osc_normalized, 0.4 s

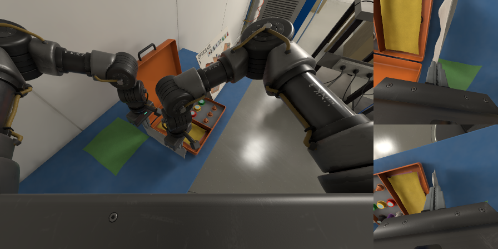R 366 30 151, 0 0 -100, -84 55 0, 2. L 465 183 151, -1 0 -100, -84 55 0, 2. Base. Head 0 57. Camera 120 0 694, 54 0 -84, 0 -100 0

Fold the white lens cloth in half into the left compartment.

[0.064, -0.043, -0.067, 0.000, 0.000, 0.000, 1.00, 0.063, -0.042, -0.067, 0.000, 0.000, 0.000, 1.00, 0.000, 0.000, 0.000, 0.000, 0.000]
